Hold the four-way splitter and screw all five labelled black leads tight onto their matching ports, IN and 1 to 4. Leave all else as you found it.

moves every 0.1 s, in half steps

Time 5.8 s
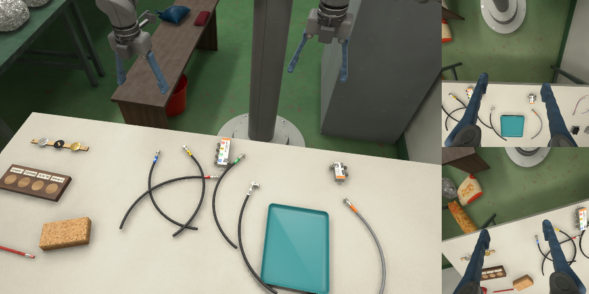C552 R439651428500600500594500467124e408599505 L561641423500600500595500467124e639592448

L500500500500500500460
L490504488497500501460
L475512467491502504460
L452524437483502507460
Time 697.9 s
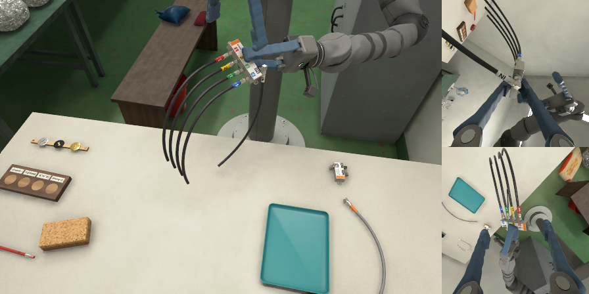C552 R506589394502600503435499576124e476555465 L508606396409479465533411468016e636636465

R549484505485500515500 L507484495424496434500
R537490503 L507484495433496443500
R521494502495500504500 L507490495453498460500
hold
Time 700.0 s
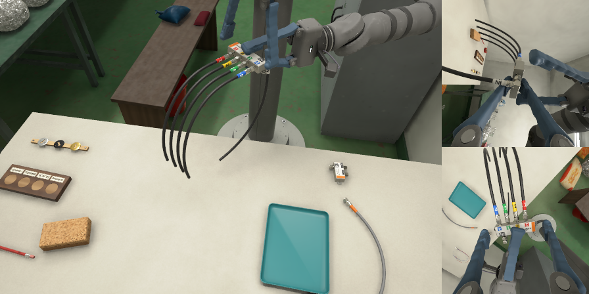C552 R511602395493600495436499577124e471564463 L509604396405496468503400502016e645610455

R500522500
hold
hold
hold
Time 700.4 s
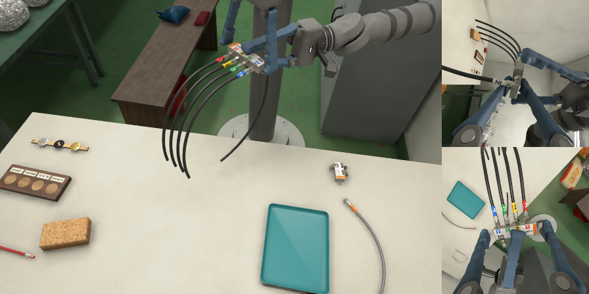C552 R511605395493600495436499577124e470566463 L509604396405496468503400502016e645610455

hold
hold
R500500500500500500460
R500500500500500500460
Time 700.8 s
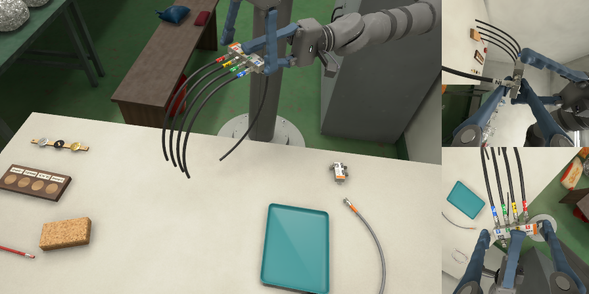C552 R511605395493600495436499577124e470566463 L509604396405496468503400502016e645610455

R500500500500500500460
R500500500500500500460
R500500500500500500460
R500500500500500500490
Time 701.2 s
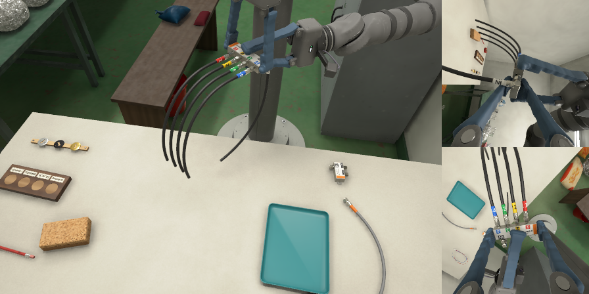C552 R511605395493600495436499577097e470566463 L509604396405496468503400502016e645610455

R500500500500500500490
R500500500500500500490
hold
hold
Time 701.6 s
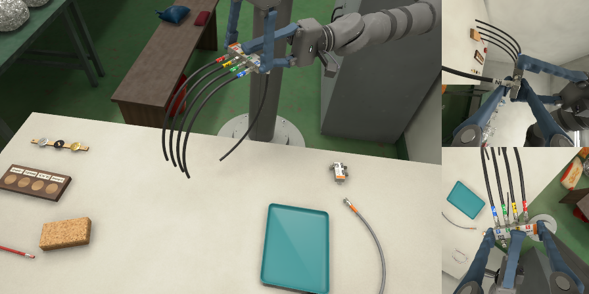C552 R511605395493600495436499577097e470566463 L509604396405496468503400502016e645610455

hold
hold
hold
hold
hold
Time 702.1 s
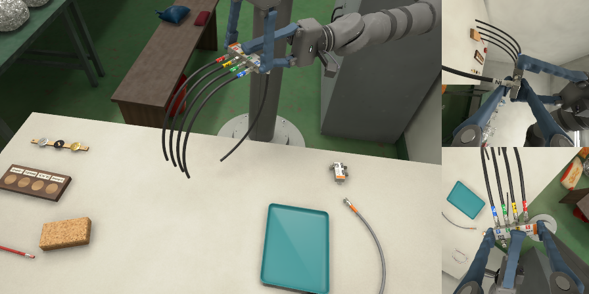C552 R511605395493600495436499577097e470566463 L509604396405496468503400502016e645610455

hold
hold
hold
hold
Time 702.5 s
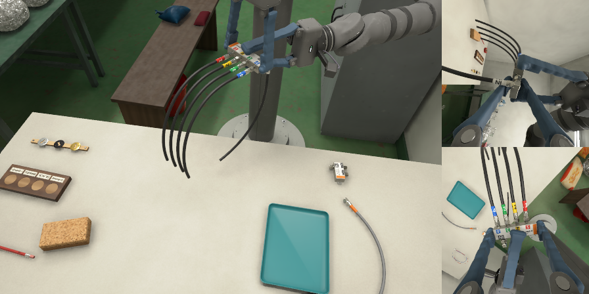C552 R511605395493600495436499577097e470566463 L509604396405496468503400502016e645610455

hold
hold
hold
hold
hold
